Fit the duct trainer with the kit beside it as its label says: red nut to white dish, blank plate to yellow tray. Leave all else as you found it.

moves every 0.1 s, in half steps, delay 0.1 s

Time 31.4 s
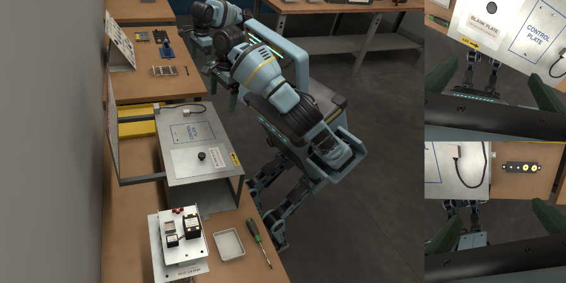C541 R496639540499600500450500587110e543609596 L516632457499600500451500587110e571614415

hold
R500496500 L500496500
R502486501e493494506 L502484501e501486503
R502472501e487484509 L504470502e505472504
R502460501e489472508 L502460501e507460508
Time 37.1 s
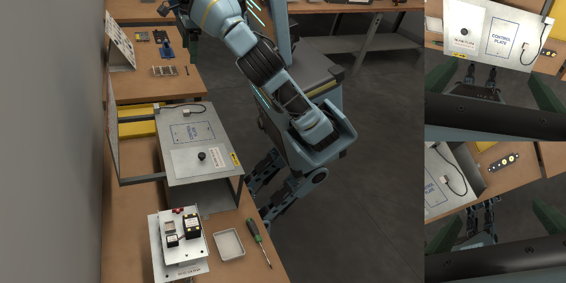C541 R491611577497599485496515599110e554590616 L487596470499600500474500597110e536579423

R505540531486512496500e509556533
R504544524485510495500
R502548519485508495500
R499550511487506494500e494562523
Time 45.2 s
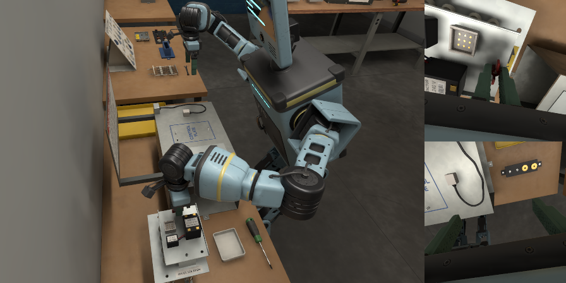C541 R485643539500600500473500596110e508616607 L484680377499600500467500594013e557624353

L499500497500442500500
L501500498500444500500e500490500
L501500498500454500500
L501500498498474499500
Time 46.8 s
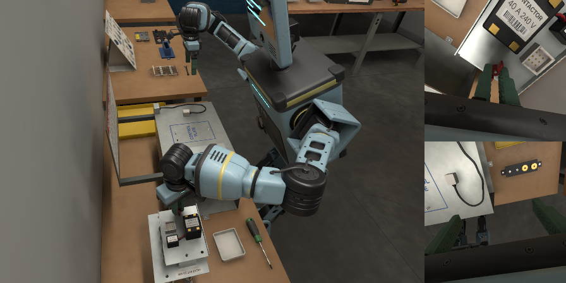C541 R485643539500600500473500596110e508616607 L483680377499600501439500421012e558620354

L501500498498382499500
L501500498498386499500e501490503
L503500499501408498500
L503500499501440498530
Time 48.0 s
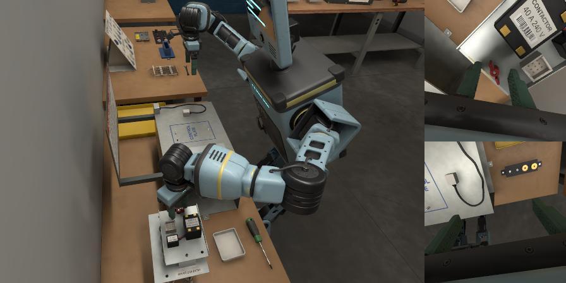C541 R485643539500600500473500596110e508616607 L483680377499600500427500432042e557620354

L500500500500618500500
L500502500502618501500e501506498
L500502500500618500500
L500500500500618500500
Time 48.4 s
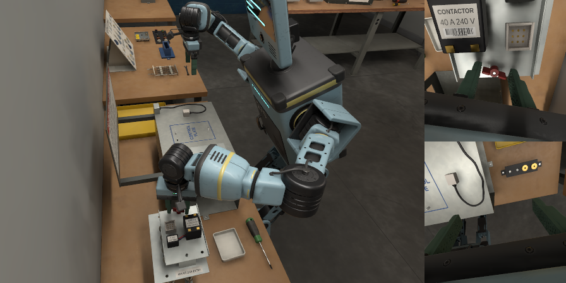C541 R485643539500600500473500596110e508616607 L483680377499600500403499525042e558622353

L500500500501618498500
L500500500500618500500e498502499
L500500500500620500500
L500498500500616500500
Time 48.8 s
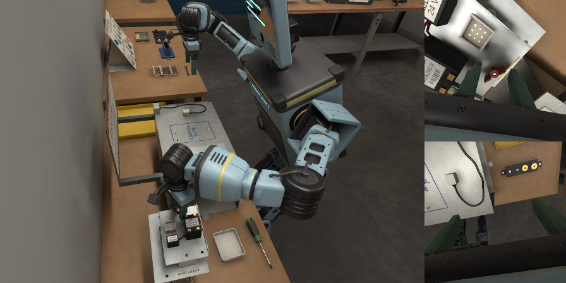C541 R485643539500600500473500596110e508616607 L483680377499600500449500586042e557623353

L500500500500592500500
L500500500500560500460
L500500500500510500460
L500500500500462500460e499490502
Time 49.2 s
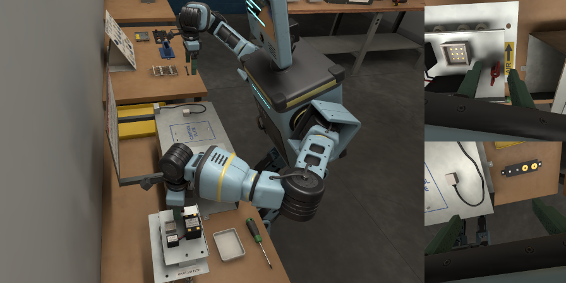C541 R485643539500600500473500596110e508616607 L483680377499600500502500600027e557625353

L500500500500422500500
L500500500500394500500
L500500500500384500500
L500500500500382500500e500492500
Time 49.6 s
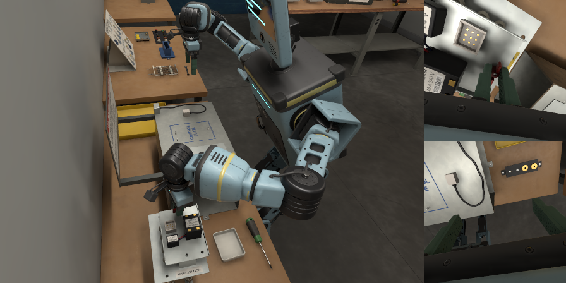C541 R485643539500600500473500596110e508616607 L483680377499600500436500577013e557623353

L500500500500382500500
L499500502500380500500
L499500502500380500500e499490502
L499500502500382500500
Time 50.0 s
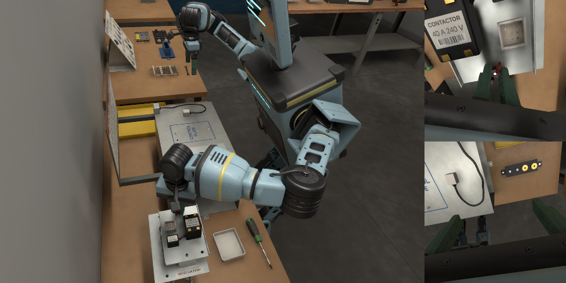C541 R485643539500600500473500596110e508616607 L484680377499600500400499509013e557622353

L499500502500382500500
Re500504500 L500500500500382500500e499490502
L498500499500382500500
L498500499498380499500
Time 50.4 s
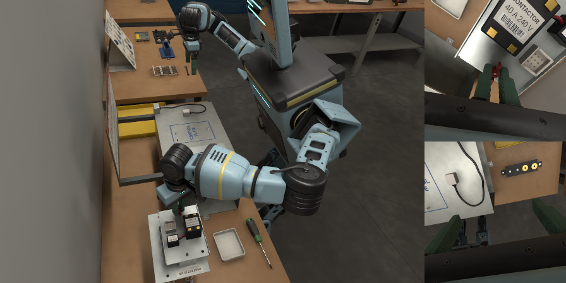C541 R485643539500600500473500596110e508616608 L484680377499600500438500421013e557620354

L498500499498380499500e498490504
L501500498500386500500
L501500498500408500500
L499500497498438499530
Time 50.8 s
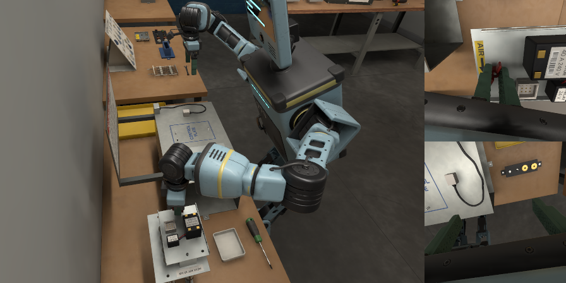C541 R485643539500600500473500596110e508616607 L483680378499600501508501400013e557619354

L499500497498488499500
L501500498500536500500e500500500
L501500498500578500500
L500500500500606500500e501506498
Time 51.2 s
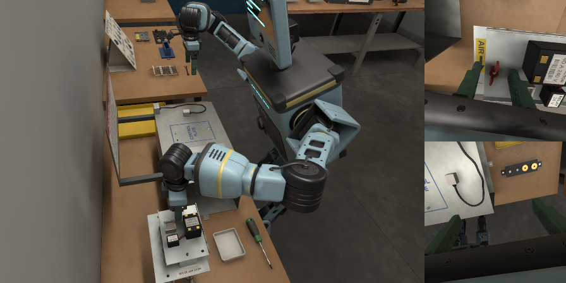C541 R485643539500600500473500596110e508616607 L483680377499600500495500400043e557619354

L500500500500618500500
L500500500500618500500
L500500500500618500500e501506498
L500500500500620500500
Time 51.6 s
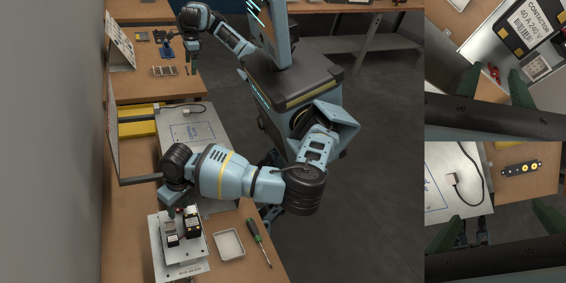C541 R485643539500600500473500596110e508616607 L483680377499600500420499440043e557621353

L500500500500620500500
L500502500501618498500e500504500
L500500500501618498500
L500498500500618500500
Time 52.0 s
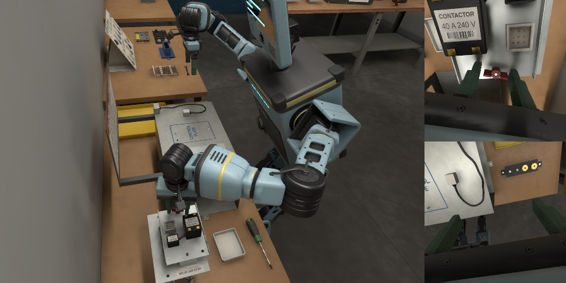C541 R485643539500600500473500596110e508616607 L483680377499600500403499525043e557622353

L500500500500618500500
L500500500500618500500e501502498
L500502500501618498500
L500500500500614500500
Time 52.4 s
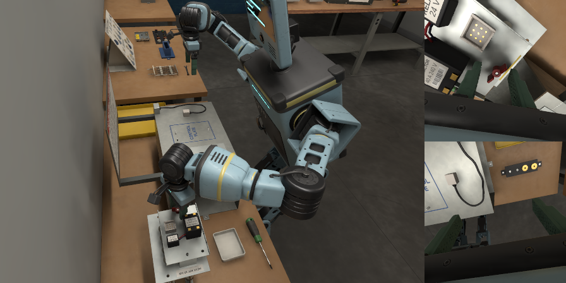C541 R485643539500600500473500596110e508616607 L483680377499600500459500591043e557623353

L500502500500592500500
L500500500500566500500
L500500500500534500500e500498500
L500500500500510500500
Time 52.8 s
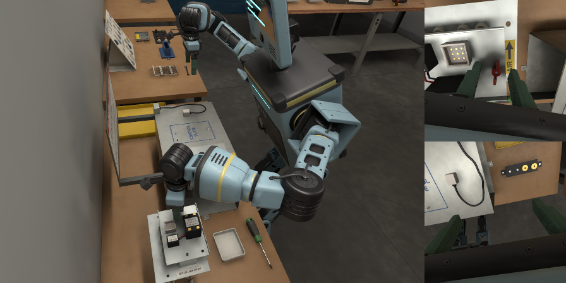C541 R485643539500600500473500596110e508616607 L483680377499600500509500600043e557624353

hold
hold
L499498502500476500460
L501498503500448500460
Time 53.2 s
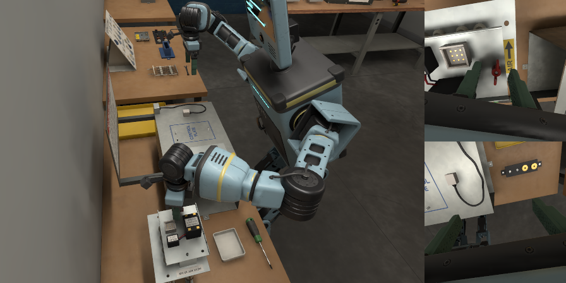C541 R485643539500600500473500596110e508616607 L483680377499600500503500600042e557624353

L501500503500418500460e499490502
L500500500500394500473
L498500499500382500500
L499500497500380500500
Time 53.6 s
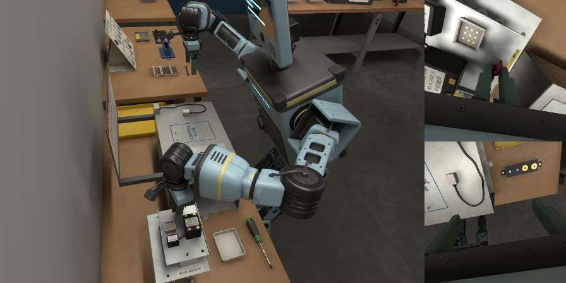C541 R485643539500600500473500596110e508615608 L483680378499600500435499576013e557623353

L501500498500382500500e500492500
L501500498500382500500
L502500496498382499500
Re500502500 L502500496498380499500e501490503
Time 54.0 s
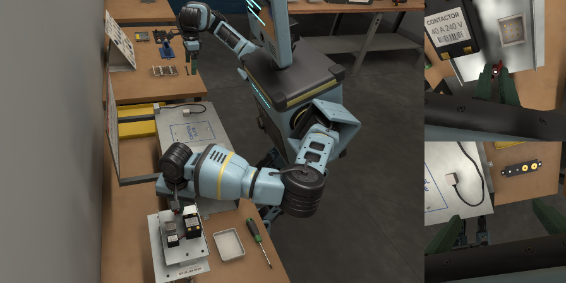C541 R485643539500600500473500596110e508615608 L483680378499600500400499498013e557622353

L502500496500380500500
L502500496498382499500
L502500496498382499500e501488503
L501500498498380499500
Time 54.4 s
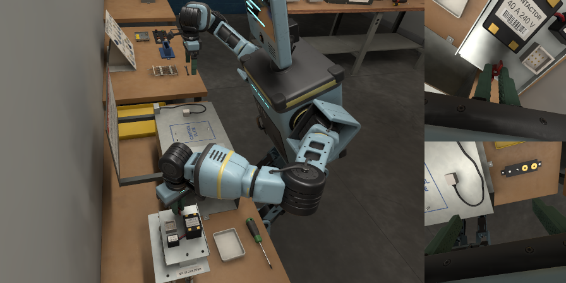C541 R485643539500600500473500596110e508615608 L483680378499600500439500421012e557620354

L501500498498380499500
L501500498498386499500e501490503
L501500498500406500500
L501500498500438500530
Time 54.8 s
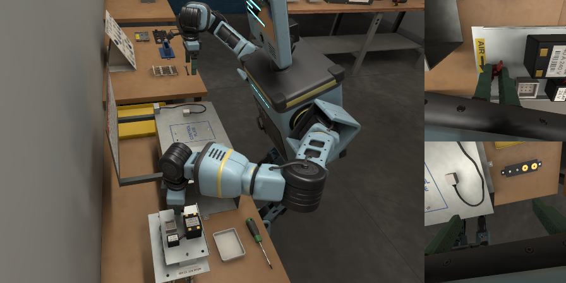C541 R485643539500600500473500596110e508616607 L483680378499600500517500401012e557618354

L503500499500488500500
L503500499500538500500
L501500498500580500500e500500500
L501500498500608500500
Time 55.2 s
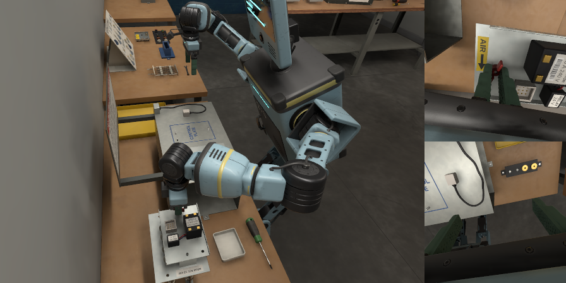C541 R485643539500600500473500596110e508616608 L483680378499600500497500400012e557618354

L501500498500618500500
L500500500500620500500
L498498499500618500500e498506499
L500500500500618500500
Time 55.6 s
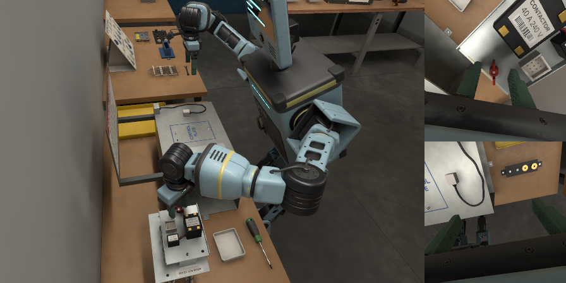C541 R485643539500600500473500596110e508615608 L483680377499600500420500440042e557620354

L499500502500620500500
L500502500500620500500e500504500
L500500500500618500500
L500500500500618500500
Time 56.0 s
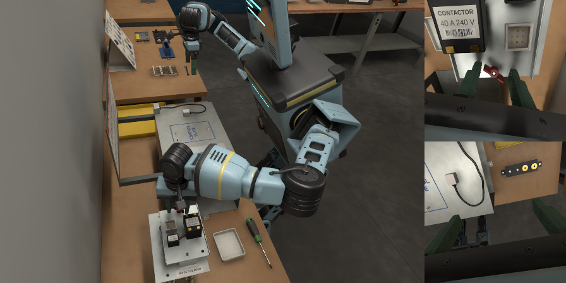C541 R485643539500600500473500596110e508615608 L483680378499600500403499525042e557622353

L500500500501618498500
L500500500500618500500e498504499
L500500500500620500500
L500498500500616500500
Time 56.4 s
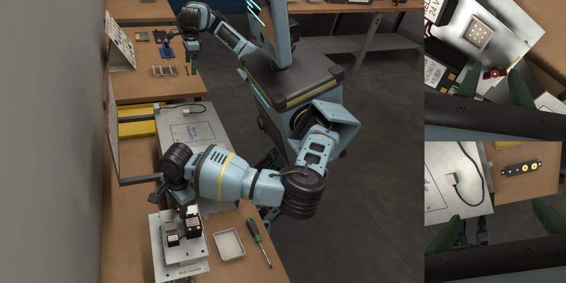C541 R485643539500600500473500596110e508615608 L483680378499600500459500591042e557623353

L500500500500592500500
L500502500500562500460e500498500
L500500500501512498460
L500498500500462500462
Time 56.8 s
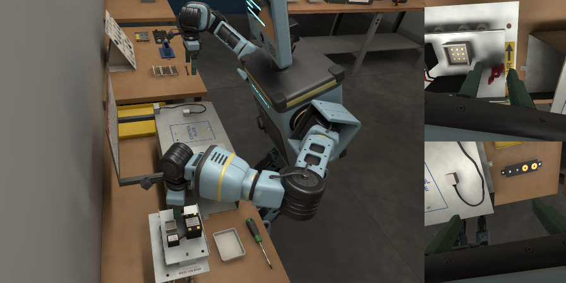C541 R485643539500600500473500596110e508615608 L483680378499600500502500600024e557624353

L500500500500420500500
L501500498500392500500
L501500498500382500500e500490500
L500500500500382500500
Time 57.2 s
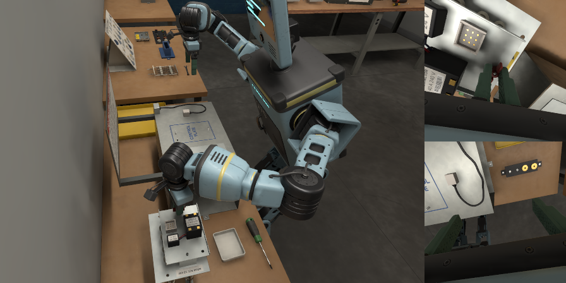C541 R485643539500600500473500596110e508615608 L483679378499600500435499576012e557623353

L500500500500382500500
L500500500500382500500e497494501
L499500502500380500500
Re500502500 L497500501500380500500e498488504
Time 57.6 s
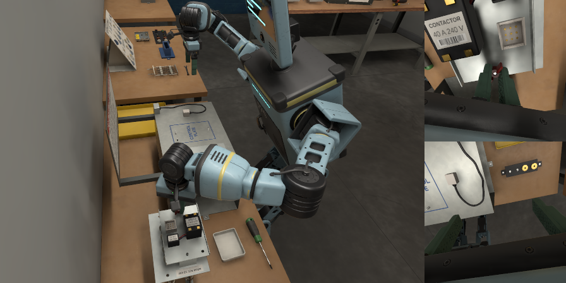C541 R485643539500600500473500596110e508615608 L484679377499600500400499497012e558622353

L497500501498382499500
L500502500498382499500
L500502500500382500500
L498502499500380500500e501488503
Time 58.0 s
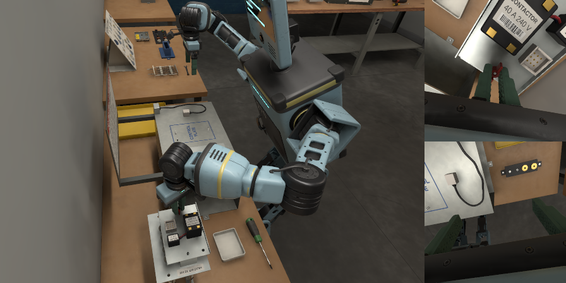C541 R485643539500600500473500596110e508615608 L484679378499600501439500421012e557620354

Re496504498 L498500499498380499500
L499502497498386499500
L499502497500406500500
L500502496500436500530
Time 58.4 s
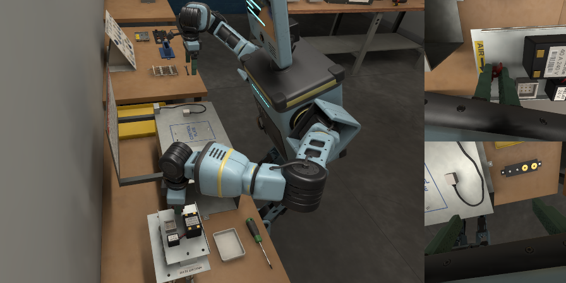C541 R485643539500600500473500596110e508616607 L483679378499600501516501401012e557618354

L500502496498488499500
L501500498498538499500e499496502
L500500500500580500500
L500498500500606500500
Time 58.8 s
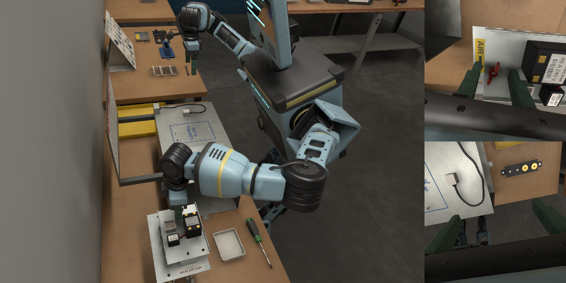C541 R485643539500600500473500596110e508616607 L483680378499600500496500400042e557618354

L500500500500616500500
L500500500500620500500e501506498
L500500500501620498500
L500500500500618500500
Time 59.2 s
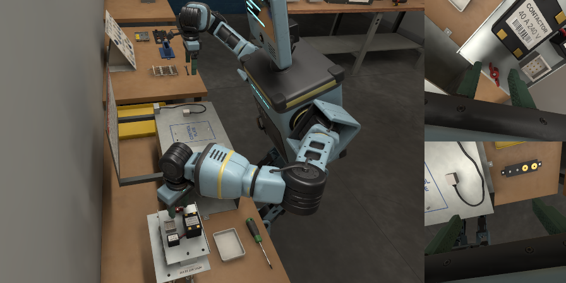C541 R485643539500600500473500596110e508616607 L483679377499600500420499440042e557620354

L500502500500618500500e501506498
L500500500500618500500
L499500502501618498500
L500502500501620498500e498506499
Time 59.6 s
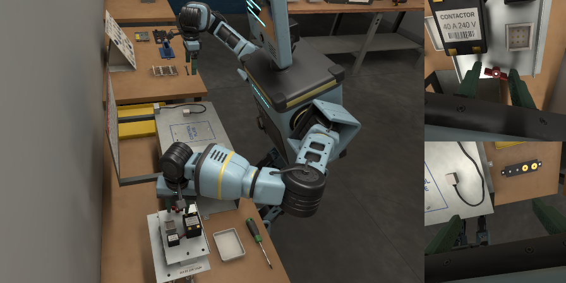C541 R485643539500600500473500596110e508616607 L483680378499600500403499524042e557622353

L500498500502620501500
L500500500500618500500
L501502498500618500500e501504498
L500500500500614500500
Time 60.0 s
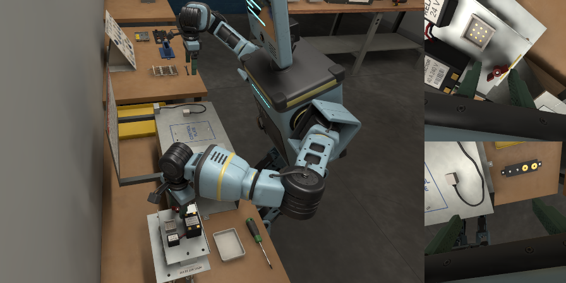C541 R485643539500600500473500596110e508616607 L483680378499600500459500591042e557623353

L500498500500594500500
L500500500500568500500
L500500500500536500500
L500500500
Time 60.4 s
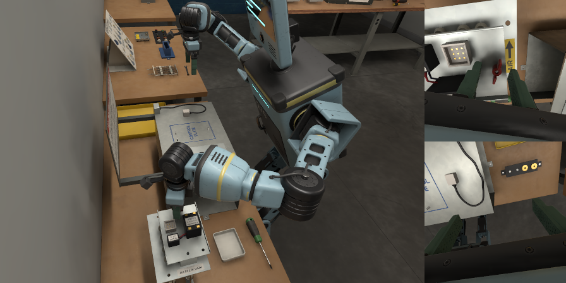C541 R485643539500600500473500596110e508616607 L483679378499600500510500600042e557624353

hold
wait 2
L499500502
hold
L499500502500496500460
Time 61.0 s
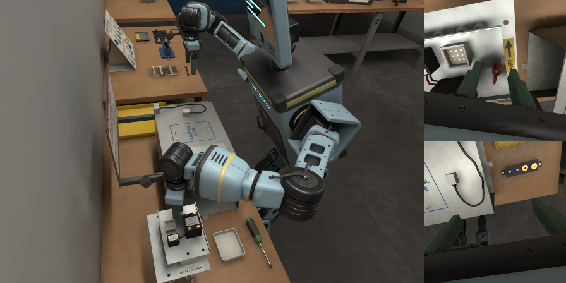C541 R485643539500600500473500596110e508616607 L483679378499600500510500599042e557624353

L500500500500474500460
L500500500500446500466e499490502
L500500500500416500500
L501500498500392500500
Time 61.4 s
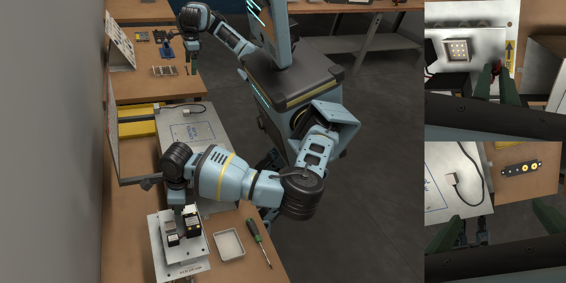C541 R485643539500600500473500596110e508616607 L483679378499600500482500598013e557623353

L501500498500382500500
L501500498500382500500e499490502
L501500498498382499500
L502500496498380499500
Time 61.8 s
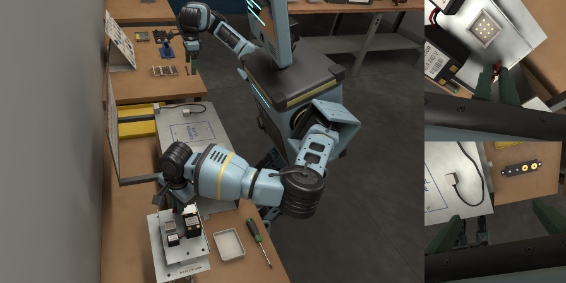C541 R485643539500600500473500596110e508615608 L483679378499600500413499550013e557622353

Re502500501 L502502496500380500500e502492501
L502500496500382500500
L502500496498382499500
L500500496498382499500e498490504
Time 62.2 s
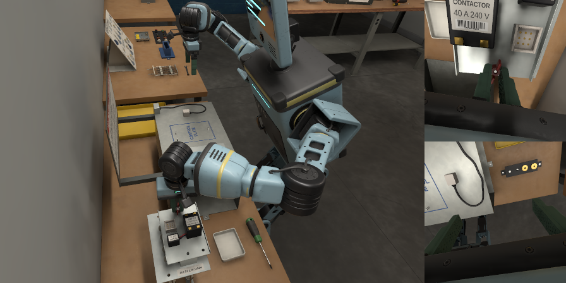C541 R485643539500600500473500596110e508615608 L483679378499600501407499463013e557621354

L502502496498380499500
L502502496498380499500
L502500496500382500500e501488503
L502500496500384500500
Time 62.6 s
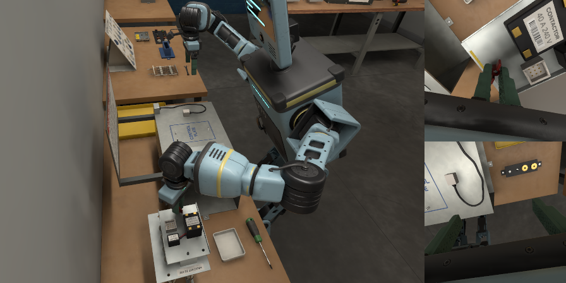C541 R485643539500600500473500596110e508615608 L483679378499600500470500404013e557619354

L502500496498404499500
L501500498498434499529
L501500498500488500500
L500500500500540500500
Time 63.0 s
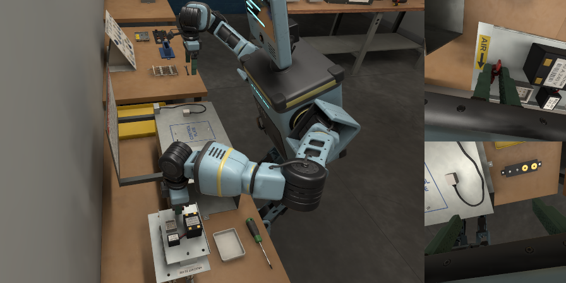C541 R485643539500600500473500596110e508616607 L483679378499600500530500404028e557618354

L500500500500582500500e500500500
L500500500500608500500
L500500500500618500500
L500502500501618498500
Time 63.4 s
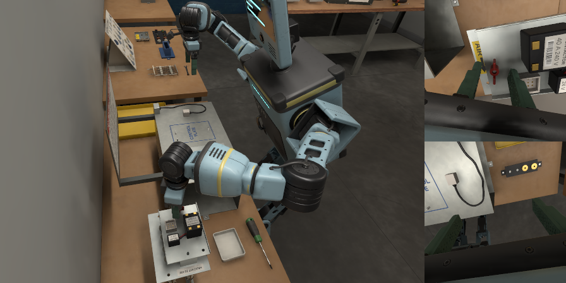C541 R485643539500600500473500596110e508615608 L483679378499600500466499406042e557619354

L500500500501618498500e498508499
L500500500500618500500
L500500500500618500500e501506498
L500500500500620500500
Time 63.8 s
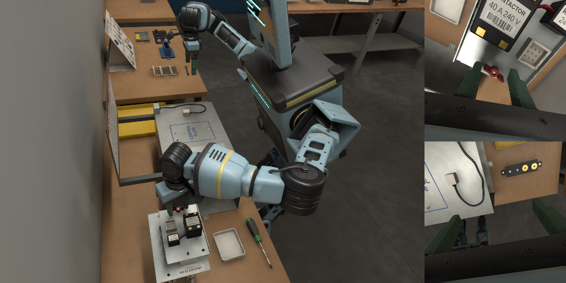C541 R485643539500600500473500596110e508615608 L483679378499600500405499468042e557621354

L500500500500620500500e501506498
L500502500500618500500
L500500500500618500500
L500500500501618498500e501502498
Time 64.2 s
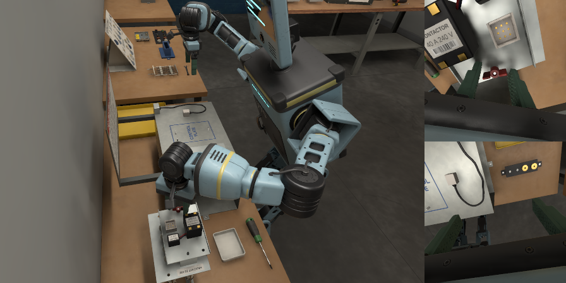C541 R485643539500600500473500596110e508615608 L483679378499600500416499554042e557623353

L500500500501618498500
L500498500500616500500
L500500500500596500500
L500500500500566500460e500498500
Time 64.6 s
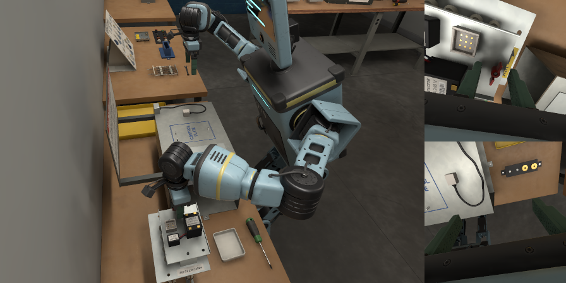C541 R485643539500600500473500596110e508615608 L483679378499600500477500597042e557624353

L500500500500512500460
L500500500500458500460
L500500500500416500472
L501500498500392500500
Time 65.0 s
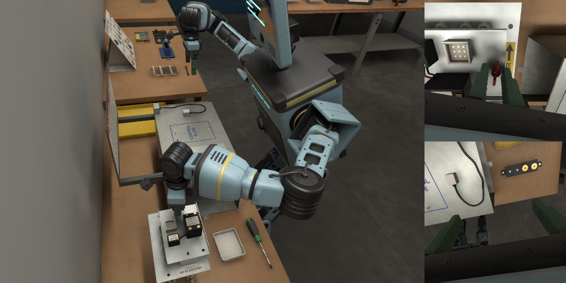C541 R485643539500600500473500596110e508615608 L483679378499600500482500598013e557624353

L501500498500384500500e500490500
L501500498500382500500
L500500500500380500500
L498500499500380500500e497492501
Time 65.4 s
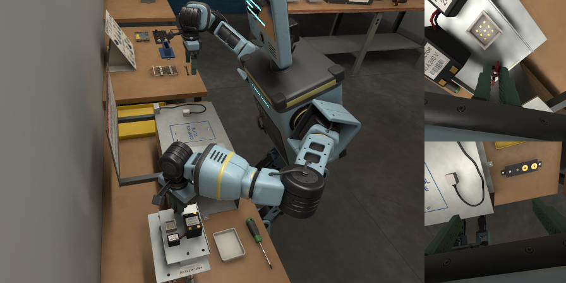C541 R485643539500600500473500596110e508615608 L483679378499600500413499549013e557623353

Re498504499 L498500499500382500500
L498500499500382500500e501488503
L501500498498382499500
L501500498498382499500
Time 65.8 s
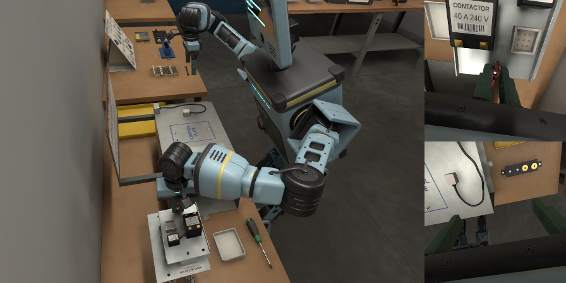C541 R485643539501600500473500596110e508616607 L483679378499600501404499474013e557621354

L501500498500380500500
L501500498500380500500e501488503
L501500498498382499500
L501500498498386499500
